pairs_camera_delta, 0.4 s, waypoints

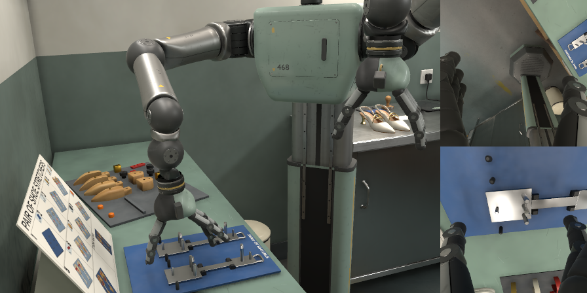R -88 233 979, 12 95 29, 94 -20 27, 126, tips 0 -75 145, 23 101 130, 0 74 147, -23 101 130. L 298 -22 808, 4 96 29, -89 -10 45, 126, tips 0 76 145, 23 -74 147, 0 -74 147, -23 -74 147. Base. Camera 1429, -4 -96 -29

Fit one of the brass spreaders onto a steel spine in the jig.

R: position x=-1 y=-22 z=+4 rotation rx=+0.0 ry=+0.1 rz=-0.4 grip=-16 thumb thumb_x=+0 thumb_y=+11 thumb_z=+0 index index_x=+0 index_y=+1 index_z=-1 middle middle_x=+0 middle_y=-12 middle_z=+0 ring ring_x=+0 ring_y=+1 ring_z=-1 | L: position x=-1 y=+0 z=+0 rotation rx=-0.1 ry=+0.0 rz=+0.0 | base forward=+0 left=+0 turn_left=+0.0
